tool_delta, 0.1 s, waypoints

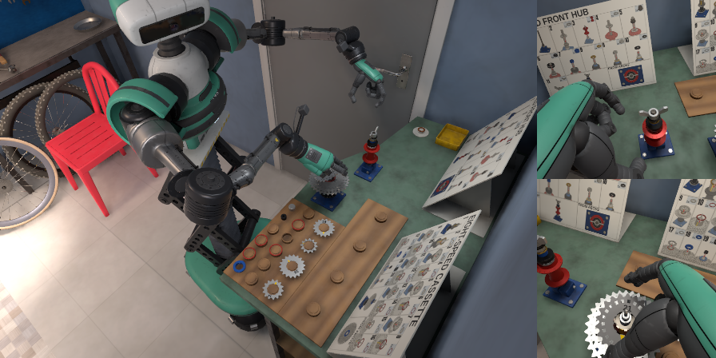R 102 825 795, 26 84 47, 81 7 -58, 96, tips 15 -12 123, 23 102 126, 7 106 125, -10 40 66, -21 40 59. L 242 744 976, -19 90 -38, -89 1 46, 40, tips 15 -9 117, 15 -85 118, 6 -43 75, -9 -40 66, -21 -39 60. Base. Camera 995, -8 74 67, 99 10 0

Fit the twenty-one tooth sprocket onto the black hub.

R508499486500500500500t500500500i500504498m500500500r500500500l500500500 L500501500500499500499t500499500i500500500m500500500r500500499l500500500 B500500500
